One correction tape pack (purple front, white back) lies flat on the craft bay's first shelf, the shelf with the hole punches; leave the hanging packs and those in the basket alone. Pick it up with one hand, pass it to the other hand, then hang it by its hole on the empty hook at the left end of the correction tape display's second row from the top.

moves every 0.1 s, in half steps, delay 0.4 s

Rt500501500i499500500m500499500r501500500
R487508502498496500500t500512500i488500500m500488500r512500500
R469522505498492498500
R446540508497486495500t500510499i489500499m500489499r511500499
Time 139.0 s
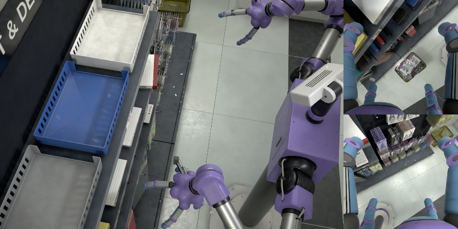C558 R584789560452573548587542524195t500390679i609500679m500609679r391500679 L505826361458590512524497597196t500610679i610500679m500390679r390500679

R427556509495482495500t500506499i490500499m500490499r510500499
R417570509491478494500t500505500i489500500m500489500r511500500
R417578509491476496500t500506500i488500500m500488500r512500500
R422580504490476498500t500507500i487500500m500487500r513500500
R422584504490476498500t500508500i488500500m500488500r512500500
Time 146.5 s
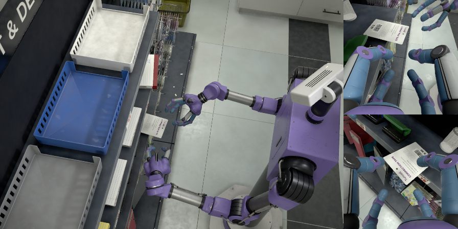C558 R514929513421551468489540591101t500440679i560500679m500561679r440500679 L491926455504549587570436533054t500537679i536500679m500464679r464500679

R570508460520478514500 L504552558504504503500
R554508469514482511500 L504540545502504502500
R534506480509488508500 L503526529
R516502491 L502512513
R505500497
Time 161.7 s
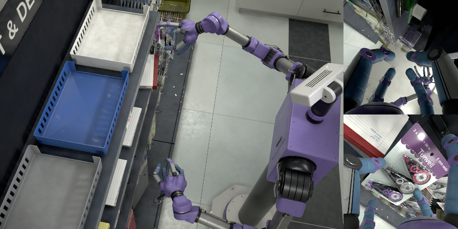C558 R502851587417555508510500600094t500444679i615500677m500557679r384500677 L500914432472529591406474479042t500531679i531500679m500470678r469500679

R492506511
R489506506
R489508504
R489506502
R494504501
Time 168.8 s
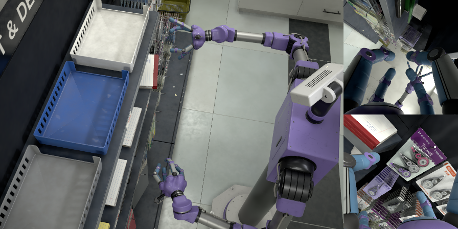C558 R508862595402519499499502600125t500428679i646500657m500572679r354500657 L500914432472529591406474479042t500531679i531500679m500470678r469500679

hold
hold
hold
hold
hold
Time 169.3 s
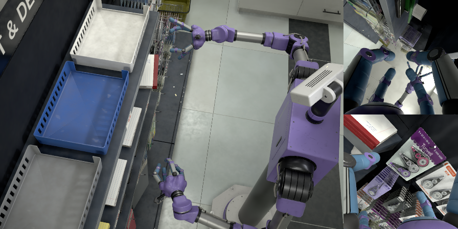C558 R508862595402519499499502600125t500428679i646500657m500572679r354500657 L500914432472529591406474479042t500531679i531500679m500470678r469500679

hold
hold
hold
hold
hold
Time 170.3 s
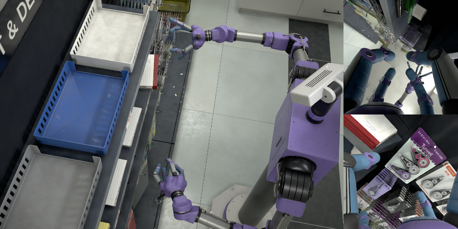C558 R508862595402519499499502600125t500428679i646500657m500572679r354500657 L500914432472529591406474479042t500531679i531500679m500470678r469500679

hold
hold
hold
hold
hold
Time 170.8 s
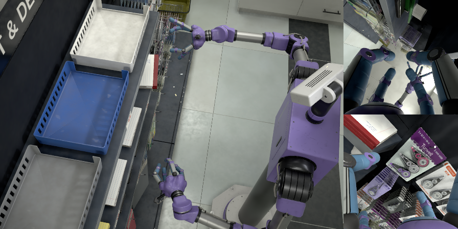C558 R508862595402519499499502600125t500428679i646500657m500572679r354500657 L500914432472529591406474479042t500531679i531500679m500470678r469500679

hold
hold
hold
hold
hold
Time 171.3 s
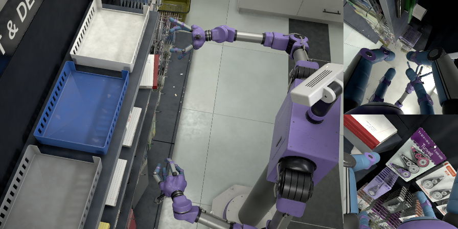C558 R508862595402519499499502600125t500428679i646500657m500572679r354500657 L500914432472529591406474479042t500531679i531500679m500470678r469500679

hold
hold
hold
hold
hold
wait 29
done
